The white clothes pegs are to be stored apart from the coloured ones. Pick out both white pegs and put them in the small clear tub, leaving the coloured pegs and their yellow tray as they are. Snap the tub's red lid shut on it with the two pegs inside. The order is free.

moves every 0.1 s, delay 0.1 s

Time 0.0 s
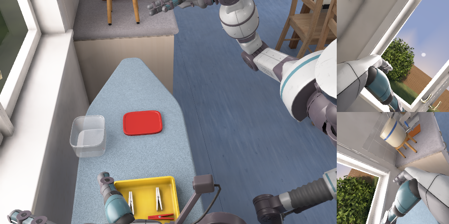C545 R498618501414519452462539584119t521486652i530630654m506630655e611691536 L461604308433526570574522563119t521513652i530370654m506370654e554702253

hold
Ri499500500m500498500
Ri497500500m500476498
Ri494500500m501446482
Ri493500499m502433454
Rm502452448
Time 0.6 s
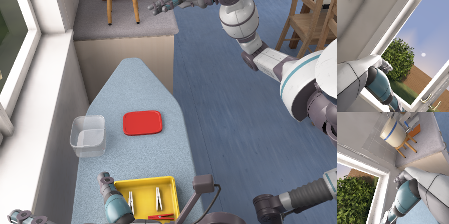C545 R498618501414519453462540584102t521486652i525629653m506589645e611691536 L461604308433526570574522563119t521513652i530370654m506370654e554702253

Rm502479463
hold
Rm501498492
Ri499499500m500499494
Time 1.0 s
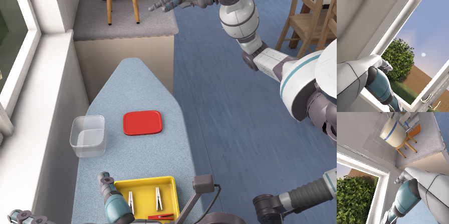C545 R498618501414519453463540584084t521486652i522625654m508555598e611691536 L462604308433526570574522563119t521513652i530370654m506370654e554702253

R499503492t500503501i499496500
R497508479t500507501i500493500m500500498
R497509476t500510501i500493499
R498505485t500511501i500493499
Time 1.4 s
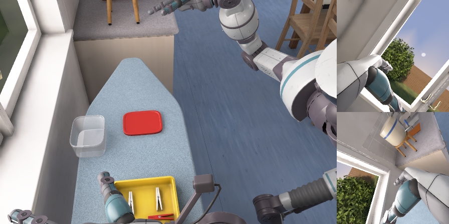C545 R497620496414519453463540584074t522491653i521617656m509554593e611691536 L462604308433526570574522563119t521513652i530370654m506370654e554702253

Rt500510500i500493499
Rt500510500i500492500
Rt500511500i500490500
R500500500t500511500i500489500
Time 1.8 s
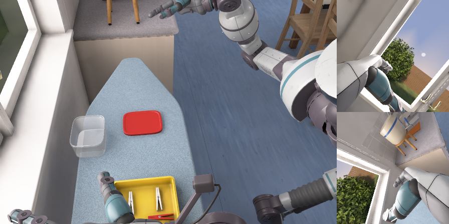C545 R497620494414519453463540584056t522504653i522607655m509554593e611690536 L462604308433526570574522563119t521513652i530370654m506370654e554702253

Rt500511500i500489500
Rt500510500i500489500
R498501499t500510500i501489500
R497502498501499500500t500509500i501489500e497501499
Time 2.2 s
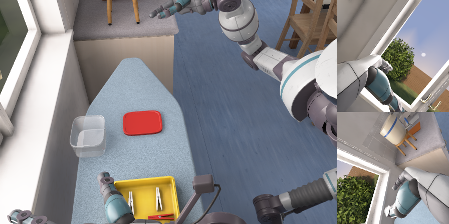C545 R497620494414519453463540584036t522517653i522594655m509554593e611691536 L462604308433526570574522563119t521513652i530370654m506370654e554702253

R495504496t500510500i501489500e495503498
R494504496502499499500t500510500i501490500e493503498
R493505494502498499500t500510500i501495500e492503497
R493505493502498499500i500499500e491504497
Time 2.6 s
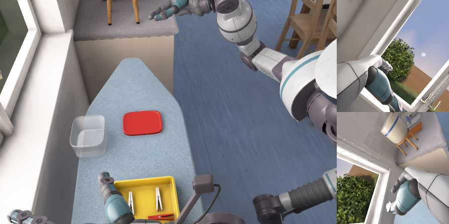C545 R494622493415521452462538584018t521529654i523581655m509554593e609691536 L461604308433526570574522563119t521513652i530370654m506370654e554702253

R491507492502498499500t500507498i501491498m500500499e490505496
R489507491503498499500t500501500i500498500m500501500e488504496
R488507490504497499500t500503500e486504495
R488508488504497499500t500505499i500497499m499500500e485505495
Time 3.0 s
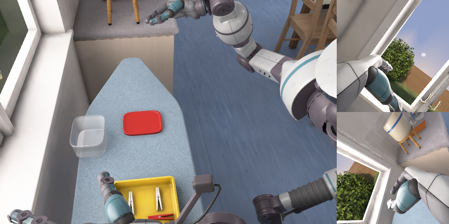C545 R491624489417524450460536584010t522535653i524576654m509555592e605692534 L462604308433526570574522563119t521513652i530370654m506370654e554702253

R487508486504497499500t500499500i500502500e484505494
R486508484504497499500t499500500m500499500e483504494
R485507483505496499500e481503493
R484508481506495499500e479504492
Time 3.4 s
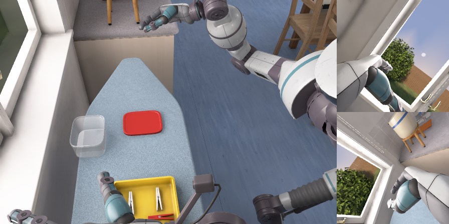C545 R486627485419528448457532584009t522537653i524577654m508554592e599694532 L462604308433526570574522563119t521513652i530370654m506370654e554702253

R483508479506495499500t500501500e478503491
R483509476506495499500e477503491
R484508474507495499500e476501491
R484508471507494498500e474501490
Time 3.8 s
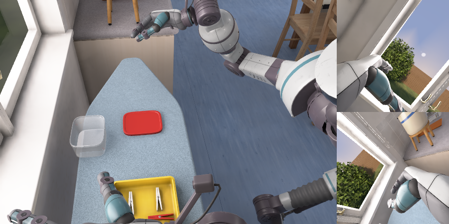C545 R479632475424534445451525584008t521538653i524578654m509554593e590695530 L462604308433526570574522563119t521513652i530370654m506370654e554702253

R483507469508494498500e473499489
R483508467508494499500e473499488
R484507466509493499500e473498488
R485506464509493499500e472497488
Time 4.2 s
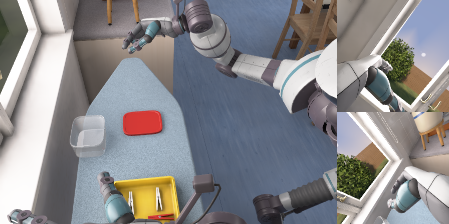C545 R472635463429543444445517582008t521538653i524578654m509554593e579695526 L462604308433526570574522563119t521513652i530370654m506370654e554702253

R485505463510493500500e472494488
R486505462510493500500e472493488
R488504462511493500500e473491488
R489503461511493500500e473489487
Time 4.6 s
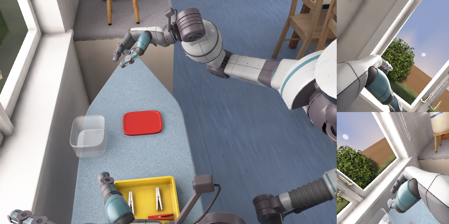C545 R466638448435552444438507578008t521538653i524578654m509554593e568692521 L461604308433526570574522563119t521513652i530370654m506370654e554702253

R490502461512493501500e473487487
R491502462512493501500e474486488
R492501463513493501500e475484488
R493501463513493501500e476483488
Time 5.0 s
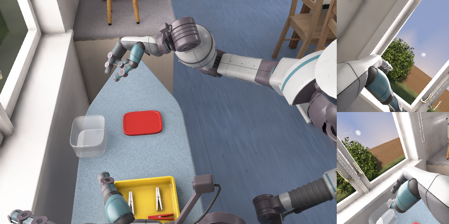C545 R462639433440561448431494572008t521538653i524578654m509554593e557687516 L461604308433526570574522563119t521513652i530370654m506370654e554702253

R494500464513494502500e477481488
R495501466513494502500e478481489
R496500468513495502500e479480489
R497501469513495502500e480479489
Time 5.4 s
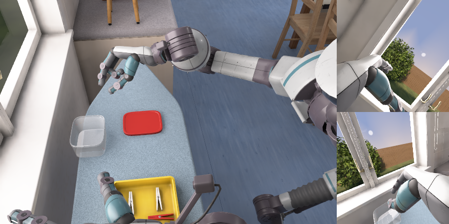C545 R459640419443569455425480563008t521538653i524578654m509554593e547680511 L462604308433526570574522563119t521513652i530370654m506370654e554702253

R498500470513495502500e481478489
R499502470513494502500e483479490
R501506465513493501500e482480487
R505514458512491499500e481482483
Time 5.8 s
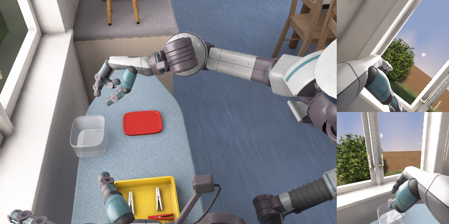C545 R458641408444575465422467553008t521538653i524578654m509554593e539671507 L462604308433526570574522563119t521513652i530370654m506370654e554702253

R509521450511489497500e480484481
R513526448511488495500e479486478
R515527448510488495500e480487478
R517527452509488495500e482488478
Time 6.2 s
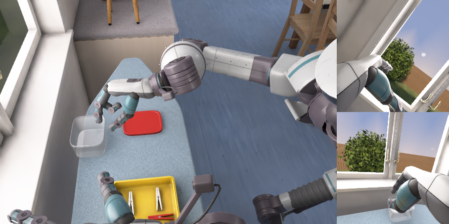C545 R462650388453583470414464535008t521538653i524579654m509554593e530664499 L461604308433526570574522563119t521513652i530370654m506370654e554702253

R518526458509489495500e484488480
R518525464508490495500e486488480
R516522468508491496500e488488483
R514520474507492497500e490489484
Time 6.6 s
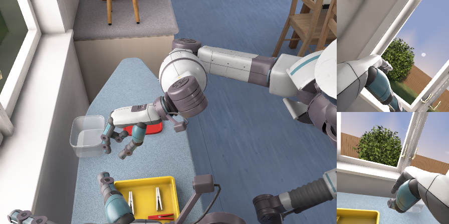C545 R469660372462589474408466518008t521538653i524579654m509554593e523660491 L461604308433526570574522563119t521513652i530370654m506370654e554702253

R513517478506493497500e492490488
R512515483505495497500e493492489
R509511486504496498500e494493490
R508510489504497499500e495496492
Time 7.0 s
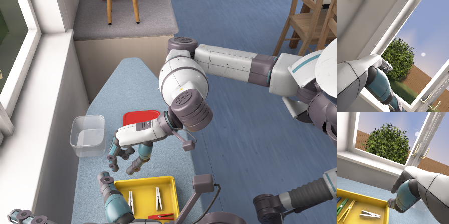C545 R474667364468592479405469507008t521538653i524579654m509554593e519655485 L461604308433526570574522563119t521513652i530370654m506370654e554702253

R505507493503497499500e497496495
R503503496e499497499
hold
hold
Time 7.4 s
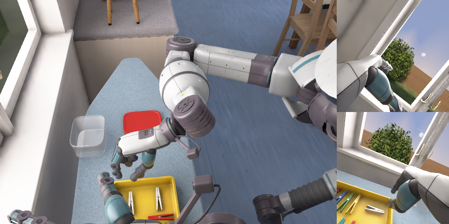C545 R476670361469593481405469503008t521538653i524579654m509554593e518654483 L461604308433526570574522563119t521513652i530370654m506370654e554702253

hold
hold
R501508493503500493500
R501516486507500487500
R502520480510500482500
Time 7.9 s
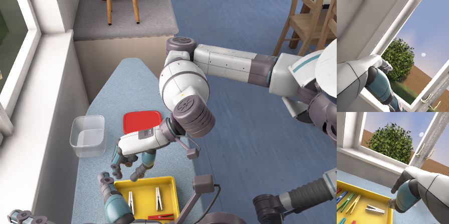C545 R476670361470593481405470503008t521538653i524579654m509554593e517654482 L461604308433526570574522563119t521513652i530370654m506370654e554702253

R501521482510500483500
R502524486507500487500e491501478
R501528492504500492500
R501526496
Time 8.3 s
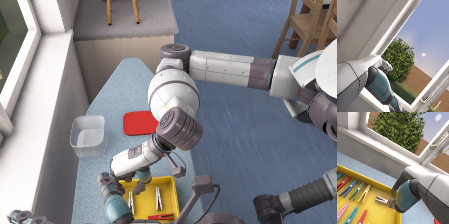C545 R477678355492599493400492501008t521538653i524579654m509554593e512654470 L461604308433526570574522563119t521513652i530370654m506370654e554702253

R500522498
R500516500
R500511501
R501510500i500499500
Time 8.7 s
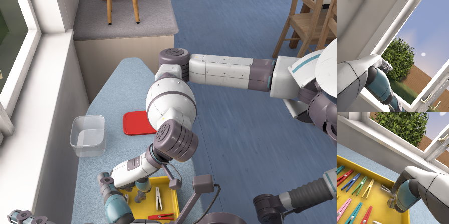C545 R478688353496600495400496501009t521538653i523580655m509554593e512658469 L461604308433526570574522563119t521513652i530370654m506370654e554702253

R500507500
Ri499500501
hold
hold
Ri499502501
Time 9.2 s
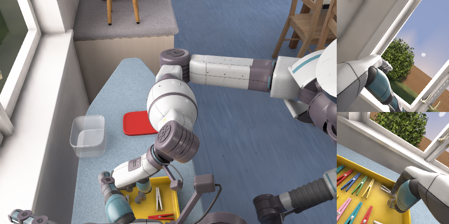C545 R478689353495600494400495501007t521538653i524577654m509554593e512658469 L462604308433526570574522563119t521513652i530370654m506370654e554702253

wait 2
Ri499503501
R500502500
R500493500e498492499
R499482502i499503501
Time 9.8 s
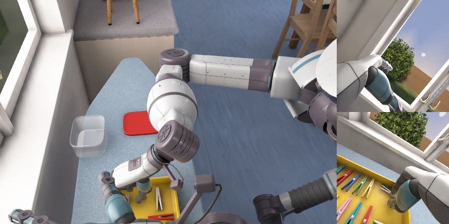C545 R478688353496600495400496501008t521538653i523578655m509554593e512658469 L462604308433526570574522563119t521513652i530370654m506370654e554702253

R499472507
R501470511i500499499
R501477513
R500486511
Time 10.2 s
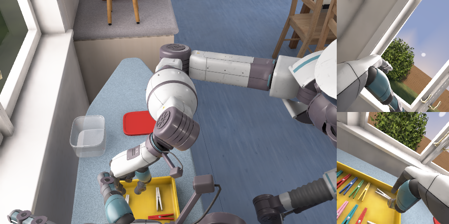C545 R478678356497600495400497501009t521538653i523579655m509554593e512653470 L462604308433526570574522563119t521513652i530370654m506370654e554702253

R499494506
hold
hold
hold
R501502497500502500500t500496500i499504500
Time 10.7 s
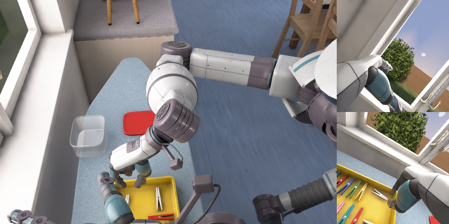C545 R478676358497600495400497501008t521538653i523578655m509554593e512652472 L461604308433526570574522563119t521513652i530370654m506370654e554702253

R503504493500505500500t500492500i499508500e496496490
R504507488500507500500t500489500i498511500e494489484
R504507486500508500500t500488500i498511500e494482484
R505508487500508500500t500489500i499511500e494482483
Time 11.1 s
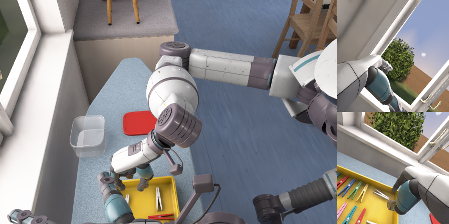C545 R479677356496600495400497507019t521531653i522586655m509554593e511650469 L461604308433526570574522563119t521513652i530370654m506370654e554702253

R504506489500508500500t500489500i499511500e495484485
R503506491500506500500e496487487
R502503493500504500500i500504500e497489490
Re498495495
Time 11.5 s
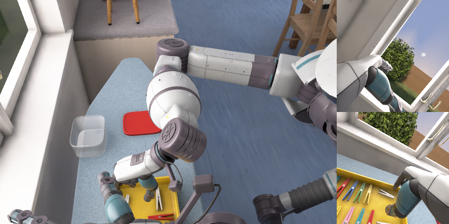C545 R480680351496600495401497517038t521518653i521599655m509554593e509644463 L461604308433526570574522563119t521513652i530370654m506370654e554702253

R501500499500501500500
hold
hold
hold
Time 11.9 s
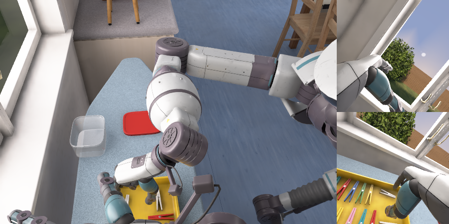C545 R480680350496600495402497519040t521516653i521600655m509554593e508642462 L461604308433526570574522563119t521513652i530370654m506370654e553702253

R500506497e500493499
R499513495e500487499
R500517496e500492499
R500518499e500502501
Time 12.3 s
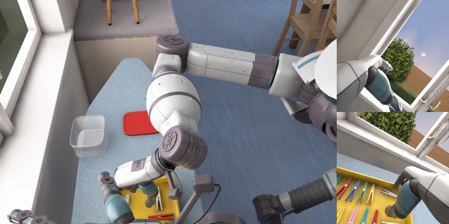C545 R480683349496600495402497519040t521516653i521600655m509554593e508640461 L461604308433526570574522563119t521513652i530370654m506370654e553702253

R500516501e501505501
R499512501e500507501
R500505500e500504500
Re500503500
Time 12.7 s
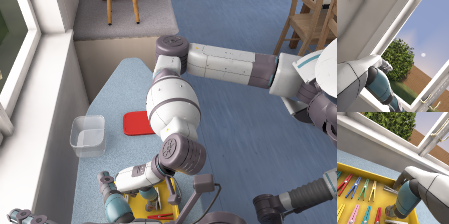C545 R480689349496600495402497519040t521516653i521600655m509554593e508641462 L462604308433526570574522563119t521513652i530370654m506370654e554701253

hold
hold
hold
Rt500505500i500496500
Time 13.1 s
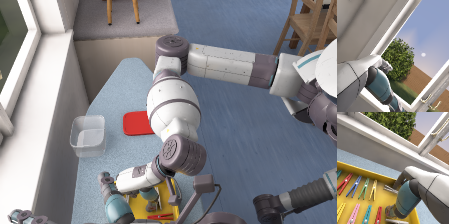C545 R480689349496600495402497519040t521516653i521600655m509554593e508641462 L462604308433526570574522563119t521513652i530370654m506370654e554702253

Rt500508500i500493500
Rt501511500i501490500
Rt500511500i501489500
Rt500510500i501489500
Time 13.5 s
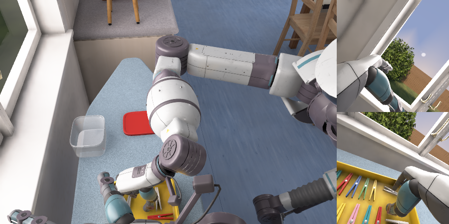C545 R480689349496600495402497519027t521525653i522592655m509554593e508641462 L462604308433526570574522563119t521513652i530370654m506370654e554702253

Rt500509500i501489500
Rt500508500i500494500
Rt500502500i500495500
Rt500502500
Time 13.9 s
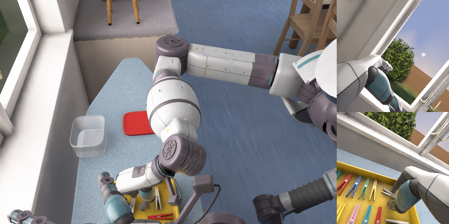C545 R480689349496600495402497519011t521536653i523581655m509554593e508641462 L461604308433526570574522563119t521513652i530370654m506370654e554702253

Ri500496499
Rt501507499i501491498m500500498
Rt500502500i500501500m500501500
Rt500503500i500498500
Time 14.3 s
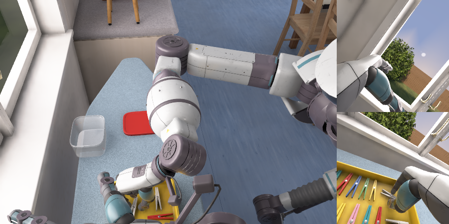C545 R480689349496600495402497519005t522539653i524574654m509554592e508641462 L462604308433526570574522563119t521513652i530370654m506370654e554702253

Rt499498501i499505501
Rm500500501
hold
Rt500499500i500501500
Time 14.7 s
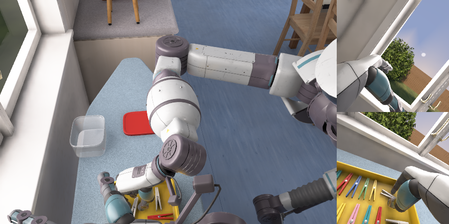C545 R480689349496600495402497519008t521538654i523578655m509555593e508641462 L462604308433526570574522563119t521513652i530370654m506370654e554702253

R500500500500501500500
R500502499500505500500
R501504499500509500500e497494489
R501504499500508500500e498491491
hold
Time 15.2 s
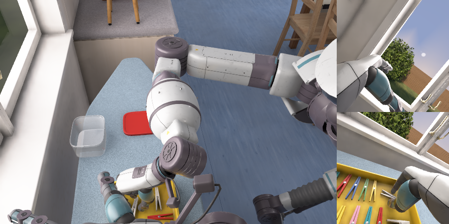C545 R481689349496600495403497525008t520538653i523578655m509555593e508641459 L462604308433526570574522563119t521513652i530370654m506370654e554702253

R499503500
Rt502499500
hold
Rt501504500i500497500
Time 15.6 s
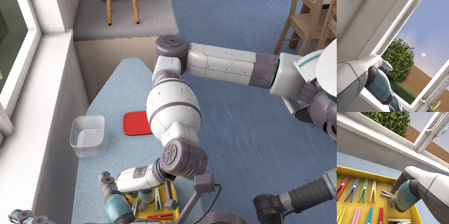C545 R481690349496600495404497528008t520538653i523578655m509555593e508639459 L462604308433526570574522563119t521513652i530370654m506370654e554702253

Ri500496500
Ri500495500
Rt501505500i501495500
Rt501505500i501495500
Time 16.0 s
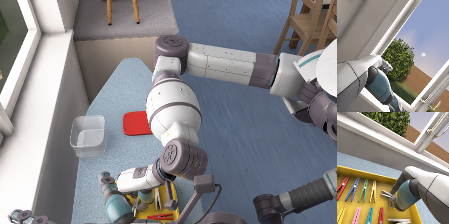C545 R481689349496600495404497528003t521541653i524574655m509555593e508639459 L462604308433526570574522563119t521513652i530370654m506370654e554702253

Ri501495500
Rt500502499i500498499
Rt500503499i500497499m500500497
R499502500i500498499m500500496
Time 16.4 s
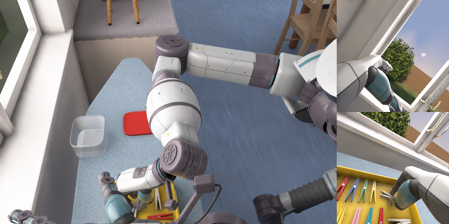C545 R481689349496600495404497528000t521542653i524572655m509555593e508639459 L462604308433526570574522563119t521513652i530370654m506370654e554702253

R499499500i500497499e500491499
R499494500m500500497e501479499
R500488500e501477500
R501481500501499500500e502479500
